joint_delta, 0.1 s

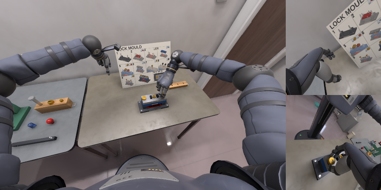R joints 88 35 -98 72 132 -92 -108, 502 -166 107, -8 6 -99, -78 62 10, 31, tips 15 24 124, 24 70 125, 6 70 125, -10 41 66, -22 39 60. L joints 95 37 -92 88 60 -74 66, 661 179 194, 1 0 -100, -99 -17 -1, 67, tips 15 -6 124, 24 -88 125, 7 -88 125, -10 -40 66, -22 -39 60. Torso joints 597. Camera 126 -6 563, 63 -5 -77, -7 -100 0

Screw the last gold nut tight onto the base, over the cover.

R500500500500499501500491t500505500i500496500m500495500r500500500l500500500 Lt500500500i500500500m500500500r500500500l500500500
